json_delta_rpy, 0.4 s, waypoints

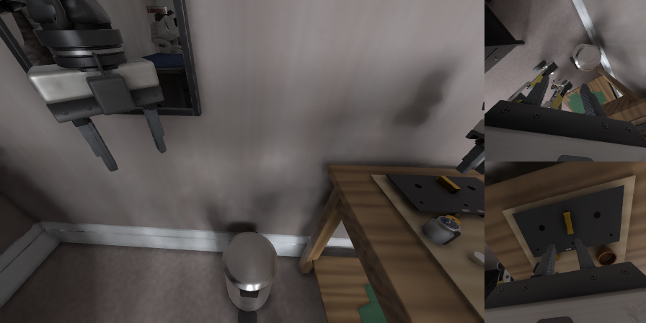R 456 -578 898, -1 1 -100, -6 -100 0, 36. L 345 164 1023, 0 0 -100, 64 -76 0, 61. Base. Head 0 38. Camera 126 0 1176, 79 0 -61, 0 -100 0

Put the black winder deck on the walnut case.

{"right": {"position": {"x": 6.4, "y": -15.7, "z": -33.8}, "rotation": {"roll": -0.4, "pitch": -0.4, "yaw": 0.0}}, "left": {"position": {"x": 0.3, "y": -0.4, "z": -0.2}, "rotation": {"roll": 0.2, "pitch": 0.1, "yaw": 0.0}}, "head": {"pan": 0.1, "tilt": 0.0}}
